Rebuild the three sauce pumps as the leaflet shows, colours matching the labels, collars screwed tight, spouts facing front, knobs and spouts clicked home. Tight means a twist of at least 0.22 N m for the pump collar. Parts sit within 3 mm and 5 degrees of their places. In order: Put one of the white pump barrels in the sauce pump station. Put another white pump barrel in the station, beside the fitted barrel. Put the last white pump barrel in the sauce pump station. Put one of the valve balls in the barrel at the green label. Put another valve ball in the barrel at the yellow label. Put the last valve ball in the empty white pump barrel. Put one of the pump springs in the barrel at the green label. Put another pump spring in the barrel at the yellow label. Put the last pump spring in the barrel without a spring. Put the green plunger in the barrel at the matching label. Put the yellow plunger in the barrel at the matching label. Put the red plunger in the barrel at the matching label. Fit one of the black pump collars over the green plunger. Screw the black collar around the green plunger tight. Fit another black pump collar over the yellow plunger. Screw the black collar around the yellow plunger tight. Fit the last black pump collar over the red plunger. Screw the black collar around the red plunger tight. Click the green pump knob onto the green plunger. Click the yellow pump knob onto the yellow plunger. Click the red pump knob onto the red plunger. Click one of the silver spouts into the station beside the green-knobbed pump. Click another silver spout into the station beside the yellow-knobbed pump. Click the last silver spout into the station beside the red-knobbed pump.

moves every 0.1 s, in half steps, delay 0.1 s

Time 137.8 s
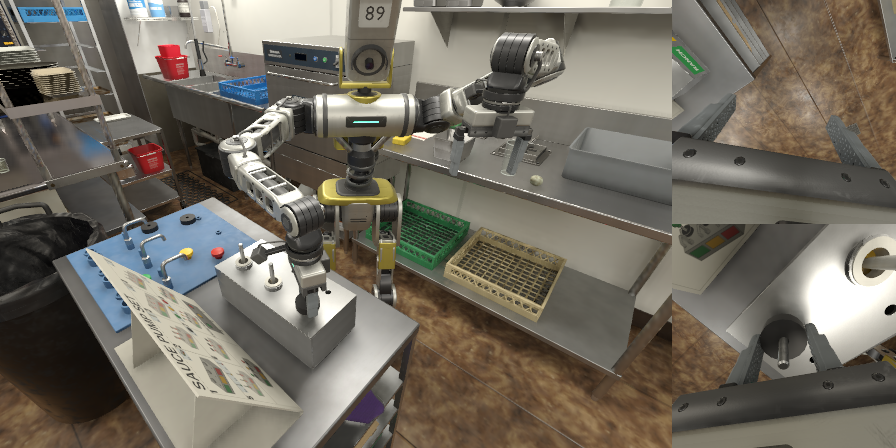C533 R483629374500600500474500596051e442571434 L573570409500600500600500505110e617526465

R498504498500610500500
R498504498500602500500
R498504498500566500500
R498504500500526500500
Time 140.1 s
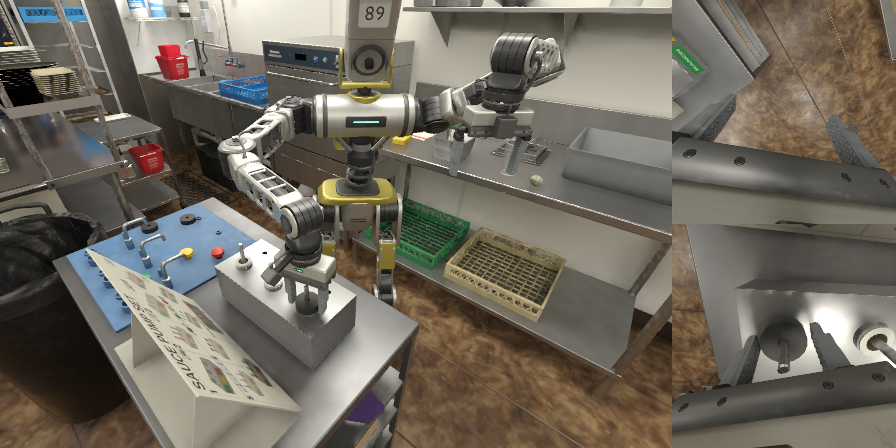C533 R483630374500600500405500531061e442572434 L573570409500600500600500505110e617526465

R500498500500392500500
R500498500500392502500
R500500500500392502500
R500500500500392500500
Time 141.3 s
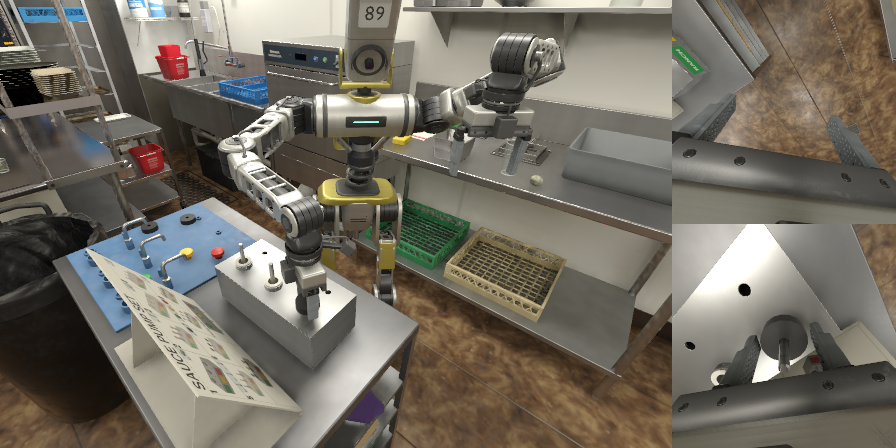C533 R483630374499600500548500412061e441571434 L573570409500600500600500505110e617526465

R500500500502392500500
R500500500502392500500
R500500500500392500500
R500500500500392500500
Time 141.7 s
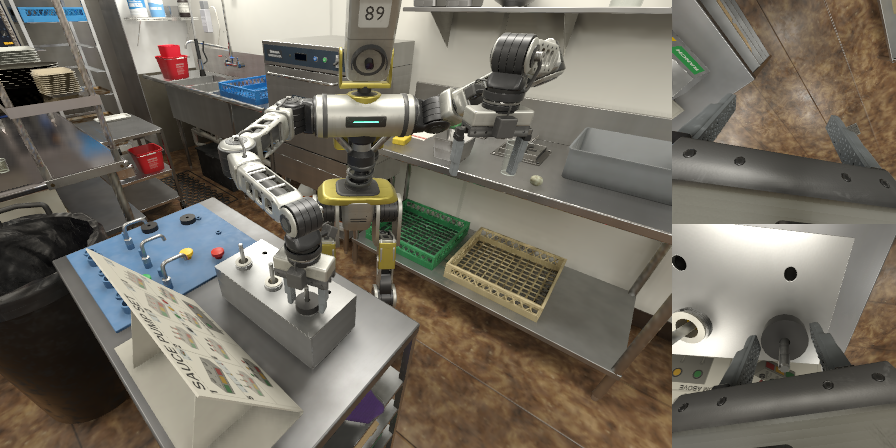C533 R483630374500600500596500473061e442571434 L573570409500600500600500505110e617526465

R500500500500400500500
R500500500500436500500
hold
hold
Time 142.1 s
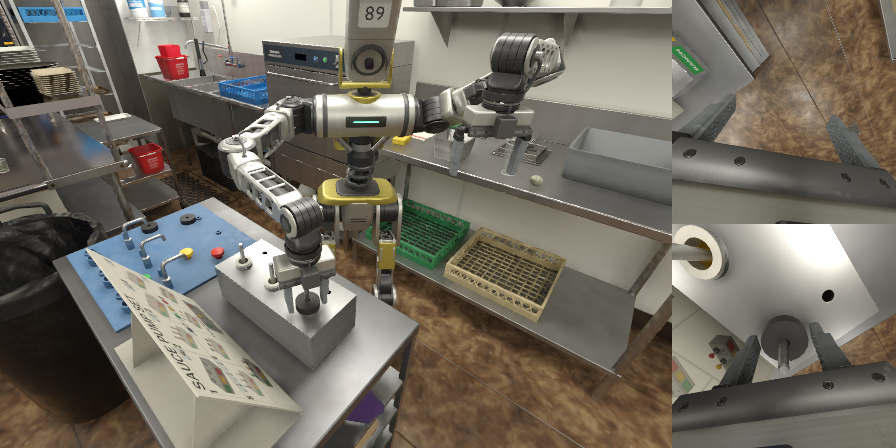C533 R483630374500600500592500538061e441571434 L573570409500600500600500505110e617526465

hold
R500500500500520500460
R500500500500542500460
R498500498500572502460
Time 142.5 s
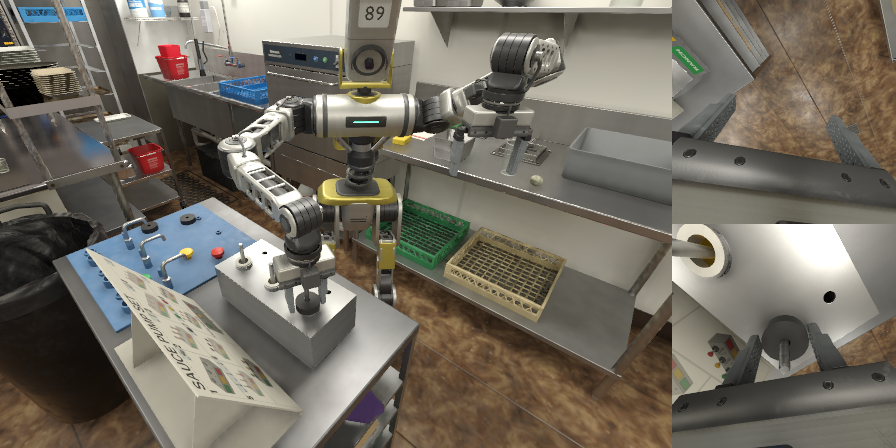C533 R483630374500600500594500535050e441571434 L573570409500600500600500505110e617526465

R498500498500596502490
R498500498500606500490
R498500498498608502490
R498500498500610502500
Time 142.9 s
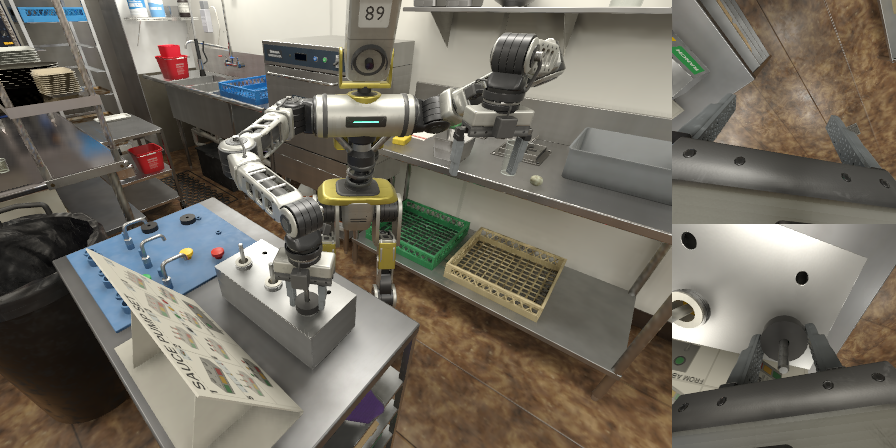C533 R483630374500600500596500473050e442572434 L573570409500600500600500505110e617526465

R498500498500610500500
R498500498500608502500
R498500498500608502500
R498500498500608502500
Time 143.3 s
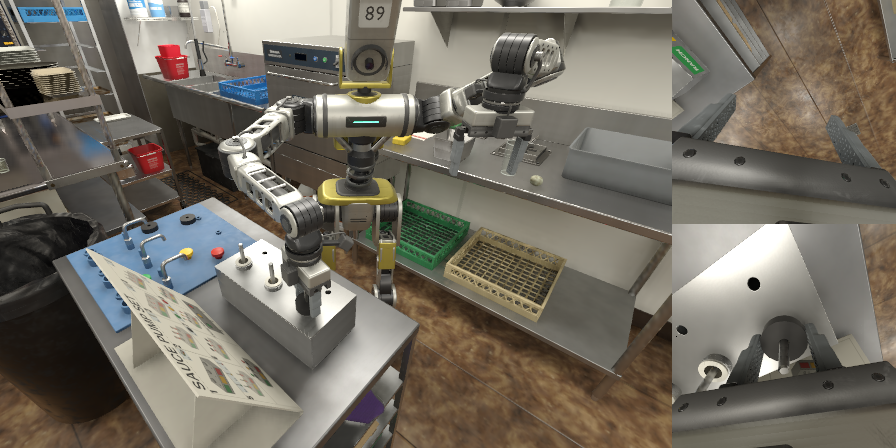C533 R483630374500600500548500412050e442572434 L573570409500600500600500505110e617526465

R498500498500608502500e502492500
R498500500500608500500
R498500500500610500500
R498500500500610502500
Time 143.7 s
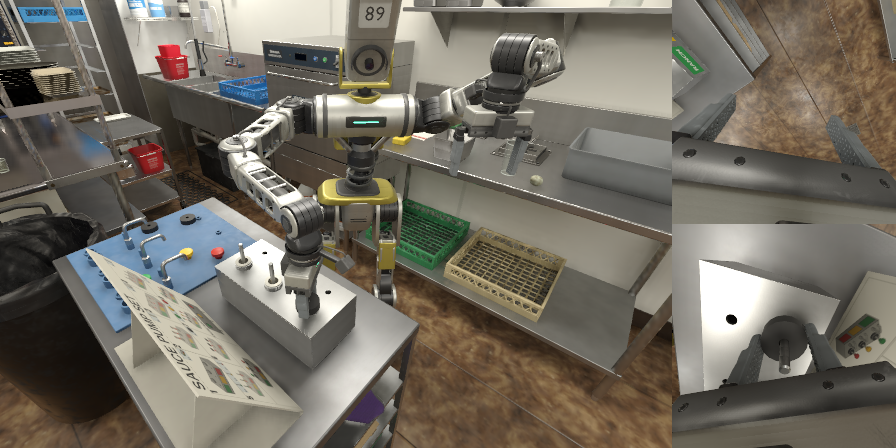C533 R483630374500600500471500404050e442571434 L573570409500600500600500505110e617526465

R498500500500608500500
R498500500500608500500
R498500500500608500500
R498500500500608500500
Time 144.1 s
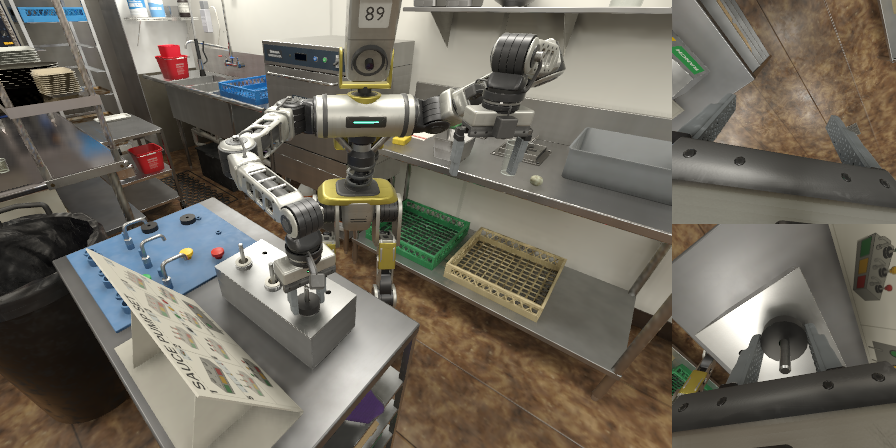C533 R483630374500600500411500455050e442571434 L573570409500600500600500505110e617526465

R498500500500608500500
R498500500500608500500
R498500500500608500500
R498500500500608500500
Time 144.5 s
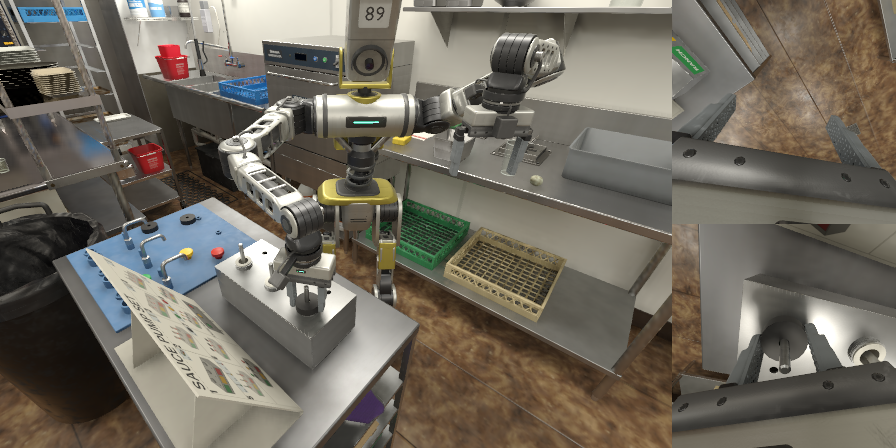C533 R483630374500600500405500532050e442572434 L573570409500600500600500505110e617526465

R498500500500608500500
R498500500500608500500
R498500500500608500500
R498500500500608500500
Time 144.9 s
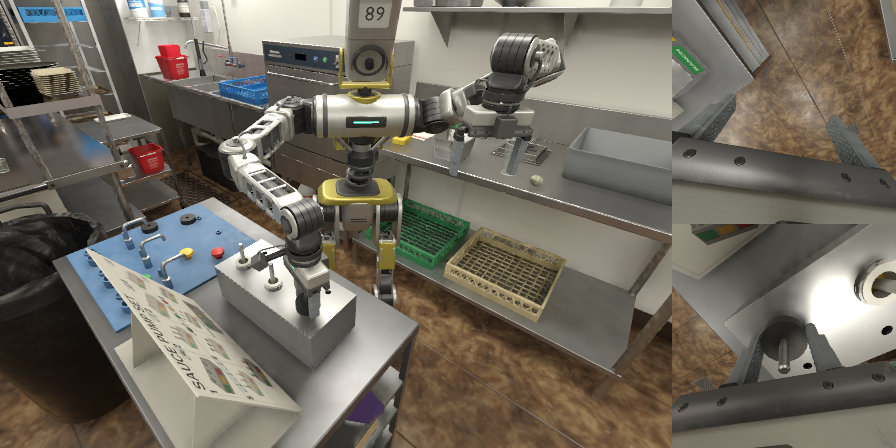C533 R483630374500600500457500590050e442572434 L573570409500600500600500505110e617526465

R498500500500610500500
R500500500500610500500
R500500500500600500500
R500500500500564500500
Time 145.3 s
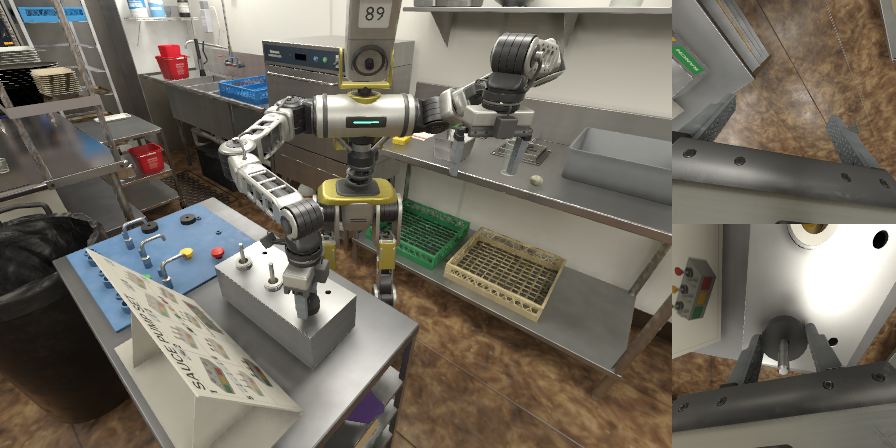C533 R483630374500600500535500594050e442573434 L573570409500600500600500505110e617526465

hold
hold
hold
R498500498500480500511
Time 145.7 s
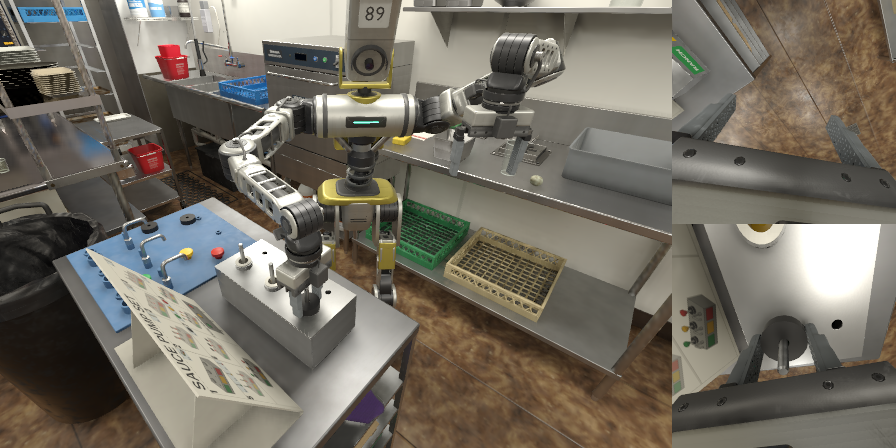C533 R483630374500600500559500580050e442573434 L573570409500600500600500505110e617526465

R498500498500458500500
R500500500500428500500
R502500500500406500500
R502500500500394500500
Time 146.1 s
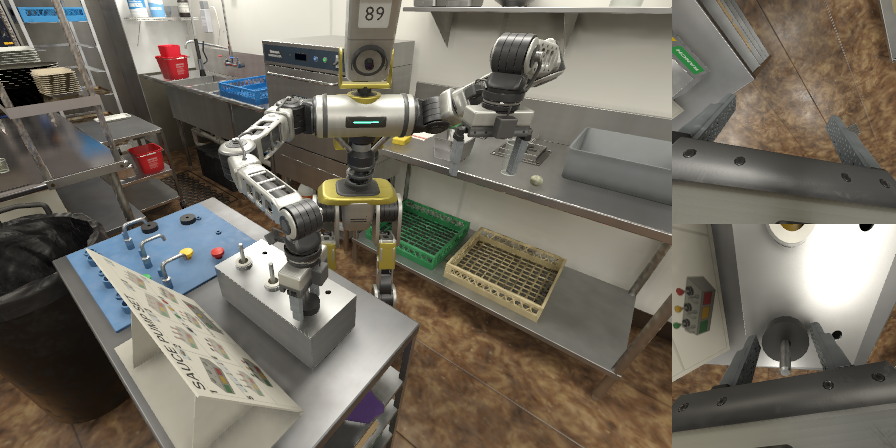C533 R482630374500600500533500594061e442573434 L573570409500600500600500505110e617526465

R500500500500392500500
R500500500500392500500
R500500500500392500500
R500500500500392500500
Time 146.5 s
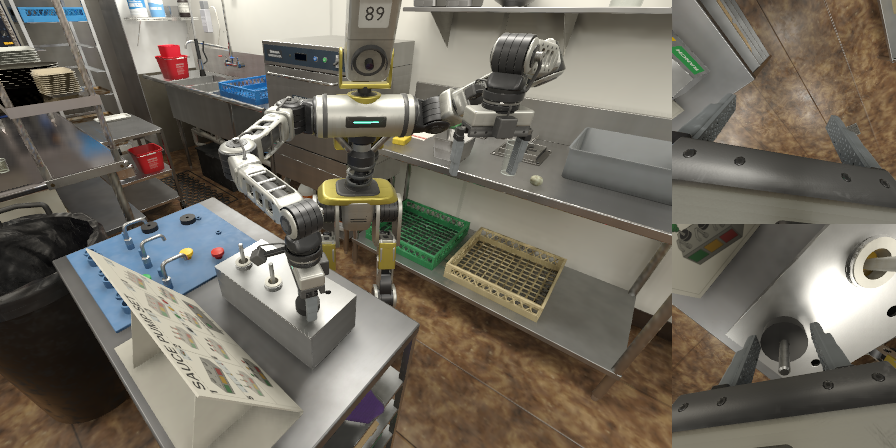C533 R482630374500600500457500590061e442573434 L573570409500600500600500505110e617526465

R500500500500392500500
R500500500500392500500
R500500500500392500500
R500500500500392500500
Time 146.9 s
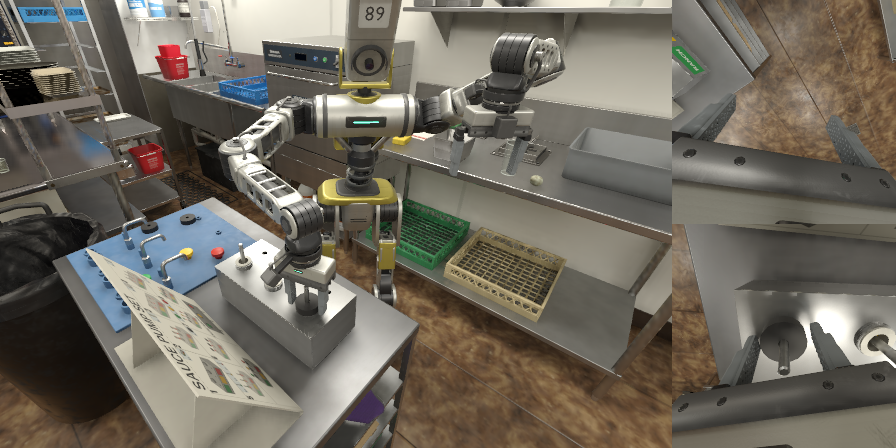C533 R483630374500600500405500532061e442572434 L573570409500600500600500505110e617526465

R500500500500392500500
R500500500500392500500
R500500500500392500500
R500500500500392500500
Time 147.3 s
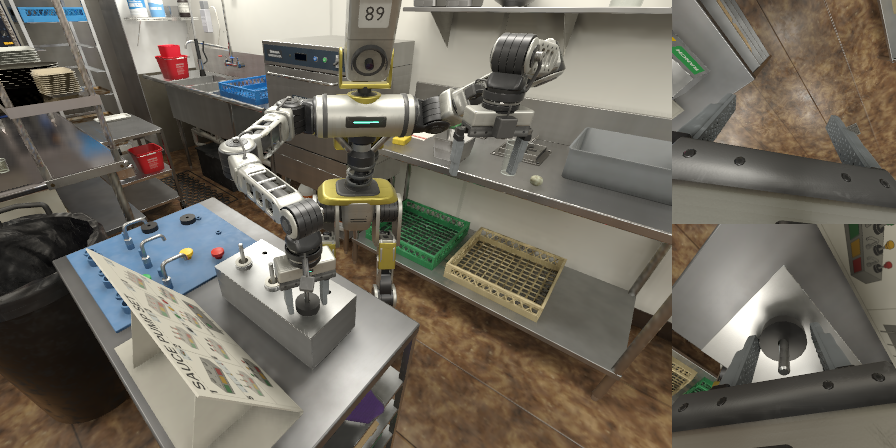C533 R483630374500600500411500454061e442572434 L573570409500600500600500505110e617526465

R500500500500392500500
R500500500500392500500
R500500500500392500500
R500500500500392500500
